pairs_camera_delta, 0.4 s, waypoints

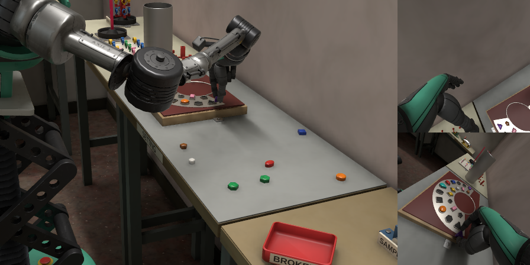R 50 -99 1392, -3 90 44, -32 -43 85, 8, tips 15 29 124, 16 60 126, 6 44 69, -10 42 61, -22 41 55. L 14 -478 1475, -3 91 42, -92 14 -37, 96, tips 15 12 123, 21 -106 124, 4 -106 125, -13 -107 122, -28 -104 102. Base. Camera 563, 3 -91 -42

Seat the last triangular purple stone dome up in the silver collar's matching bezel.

R: position x=-19 y=-9 z=+25 rotation rx=+0.1 ry=-3.9 rz=-1.8 grip=-8 thumb thumb_x=+1 thumb_y=+5 thumb_z=-1 index index_x=+1 index_y=-4 index_z=-1 middle middle_x=+0 middle_y=+0 middle_z=+0 ring ring_x=+0 ring_y=+0 ring_z=+0 little little_x=+0 little_y=+0 little_z=+0 | L: position x=+0 y=+0 z=+0 | base forward=+0 left=+0 turn_left=+0.0
